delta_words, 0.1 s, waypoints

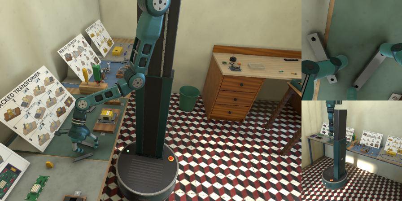R -311 748 559, 0 100 0, 32 0 95, 69, tips 0 -16 153, 48 28 153, -49 28 153. Base. Camera 1573, 3 61 79, 100 -4 0

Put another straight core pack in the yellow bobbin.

R right 40 up 28 away 69 ccw 7 close 15t500500500i483490498m517490499 B499500500
